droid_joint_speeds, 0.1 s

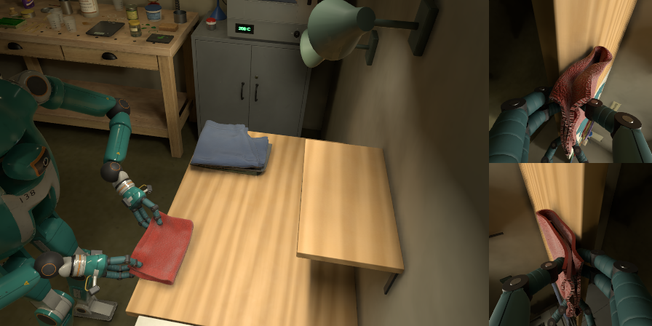R joints 10 31 -37 117 -5 -38 -135, 454 -81 823, 82 42 -40, -44 -1 -90, 10, tips 0 -12 143, 12 14 145, -12 15 145. L joints 36 50 -66 120 -12 -50 -94, 453 86 823, 78 -39 -49, 53 -1 85, 15, tips 0 15 144, 12 -17 146, -12 -17 146. Torso joints 486. Base. Camera 865 -614 1783, -13 74 -66, 98 20 3

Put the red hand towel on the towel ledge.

[0.00, 0.00, 0.00, -0.01, 0.00, 0.01, 0.00, 1.00, 0.000, 0.000, 0.000, 0.000, 0.000, 0.000, 0.000, -0.010, 0.000, 0.00, 0.00, 0.00, 0.00, 0.00, 0.00, 0.00, 1.00, 0.000, 0.000, 0.000, 0.000, 0.003, 0.009, 0.000, 0.000, 0.000, 0.000, 0.000, 0.000, 0.00]
